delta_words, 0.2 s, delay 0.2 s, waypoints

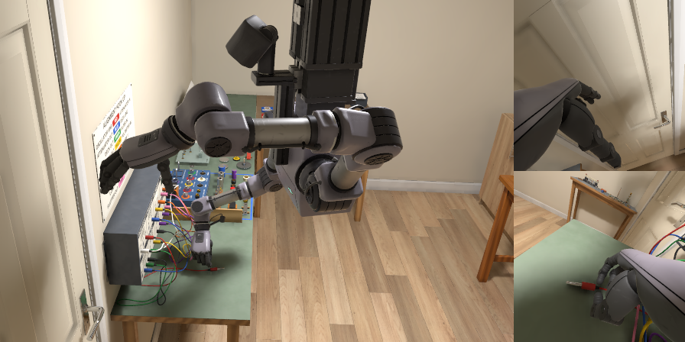R -137 1278 1615, 19 98 -2, -11 0 -99, 6, tips 16 31 108, 22 61 110, 5 44 75, -11 40 66, -27 37 59. L -208 482 849, -17 98 14, 98 16 8, 96, tips 15 12 123, 26 -105 124, 5 -106 125, -16 -106 122, -40 -102 103. Base. Camera 2103, 2 47 88, 100 -4 0

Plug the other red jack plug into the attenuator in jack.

R left 14 away 2 tipaway 0t500500500i500500500m500500501r500500500l500500500 L down 1 near 1 tipaway 0 B500500501
